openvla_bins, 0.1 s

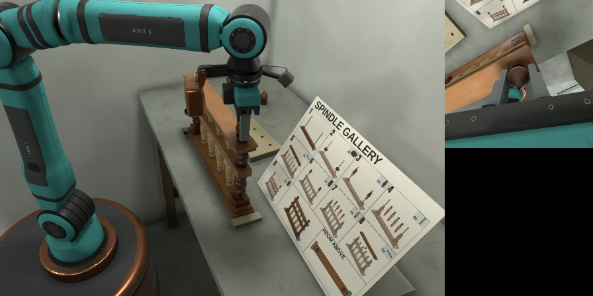R 46 -40 798, 0 79 61, 11 61 -79, 31. Camera 718, 0 -79 -61

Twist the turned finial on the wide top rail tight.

128 128 128 128 128 128 3
